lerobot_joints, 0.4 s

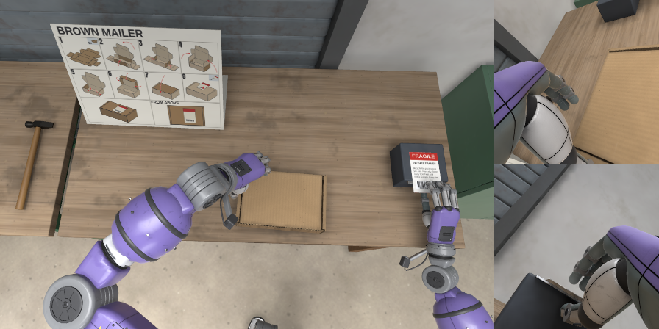R joints 53 41 -47 93 -93 -28 138, 638 -146 927, 88 29 -37, 36 11 93, 26, tips 15 26 124, 21 68 125, 4 68 125, -13 68 122. L joints 89 81 -54 115 88 -62 3, 480 301 1002, 0 0 -100, -86 51 0, 80, tips 15 1 124, 21 -95 125, 4 -95 125, -12 -95 122. Torso joints 411. Base. Camera 292 240 1784, 28 10 -95, 34 -94 0
{"right_j1.pos": 52.8, "right_j2.pos": 40.9, "right_j3.pos": -47.4, "right_j4.pos": 93.4, "right_j5.pos": -93.3, "right_j6.pos": -28.4, "right_j7.pos": 137.8, "right_grip.pos": 27, "right_thumb_x.pos": 15.2, "right_thumb_y.pos": 26.4, "right_thumb_z.pos": 124.2, "right_index_x.pos": 20.8, "right_index_y.pos": 67.5, "right_index_z.pos": 124.9, "right_middle_x.pos": 3.9, "right_middle_y.pos": 67.6, "right_middle_z.pos": 125.1, "right_ring_x.pos": -12.9, "right_ring_y.pos": 68.2, "right_ring_z.pos": 121.7, "left_j1.pos": 88.9, "left_j2.pos": 80.7, "left_j3.pos": -53.7, "left_j4.pos": 115.0, "left_j5.pos": 87.7, "left_j6.pos": -61.9, "left_j7.pos": 2.8, "left_grip.pos": 84, "left_thumb_x.pos": 14.9, "left_thumb_y.pos": 0.7, "left_thumb_z.pos": 124.2, "left_index_x.pos": 21.1, "left_index_y.pos": -94.5, "left_index_z.pos": 125.3, "left_middle_x.pos": 4.4, "left_middle_y.pos": -94.6, "left_middle_z.pos": 125.5, "left_ring_x.pos": -12.2, "left_ring_y.pos": -95.0, "left_ring_z.pos": 121.6, "t1.pos": 410.7, "forward.pos": 0.0, "left.pos": 0.0, "turn_left.pos": 0.0}

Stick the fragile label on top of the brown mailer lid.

{"right_j1.pos": 53.0, "right_j2.pos": 40.8, "right_j3.pos": -47.4, "right_j4.pos": 93.1, "right_j5.pos": -93.2, "right_j6.pos": -28.3, "right_j7.pos": 137.9, "right_grip.pos": 27, "right_thumb_x.pos": 15.3, "right_thumb_y.pos": 26.2, "right_thumb_z.pos": 124.2, "right_index_x.pos": 20.7, "right_index_y.pos": 67.6, "right_index_z.pos": 124.9, "right_middle_x.pos": 3.9, "right_middle_y.pos": 67.9, "right_middle_z.pos": 124.9, "right_ring_x.pos": -12.9, "right_ring_y.pos": 68.2, "right_ring_z.pos": 121.7, "left_j1.pos": 88.9, "left_j2.pos": 80.7, "left_j3.pos": -53.7, "left_j4.pos": 115.0, "left_j5.pos": 87.8, "left_j6.pos": -61.9, "left_j7.pos": 2.8, "left_grip.pos": 83, "left_thumb_x.pos": 14.9, "left_thumb_y.pos": 0.6, "left_thumb_z.pos": 124.3, "left_index_x.pos": 21.2, "left_index_y.pos": -94.5, "left_index_z.pos": 125.3, "left_middle_x.pos": 4.4, "left_middle_y.pos": -94.7, "left_middle_z.pos": 125.5, "left_ring_x.pos": -12.2, "left_ring_y.pos": -95.2, "left_ring_z.pos": 121.6, "t1.pos": 410.7, "forward.pos": -0.3, "left.pos": 0.1, "turn_left.pos": 0.0}
